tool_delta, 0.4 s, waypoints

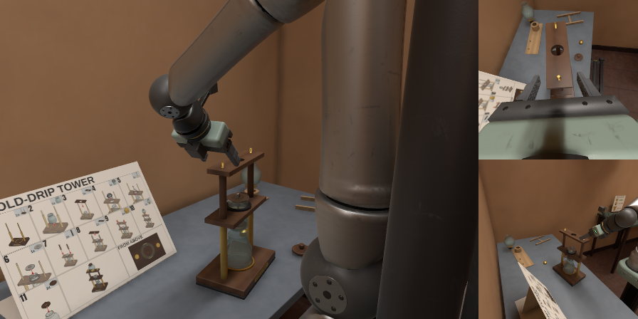R -46 205 755, 32 68 66, 89 1 -45, 74. Base. Camera 550, 0 27 96, 100 0 0

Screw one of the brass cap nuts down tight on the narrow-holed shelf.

R522500460500500500478 B500500500
